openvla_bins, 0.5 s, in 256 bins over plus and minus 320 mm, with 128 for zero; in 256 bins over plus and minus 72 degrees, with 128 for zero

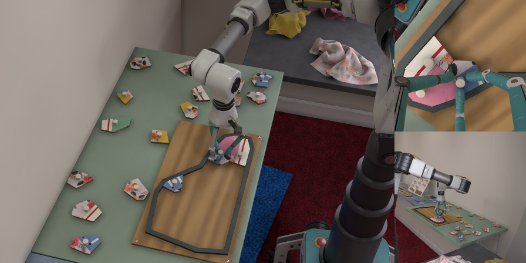R 71 62 1839, -1 68 73, -100 -1 0, 22, tips 0 -18 199, 15 9 200, -15 9 199. Base. Camera 1420, 1 -68 -73

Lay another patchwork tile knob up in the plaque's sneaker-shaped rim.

128 107 126 128 133 133 42 128 127 128 129 129 128 127 129 128 128 128 128
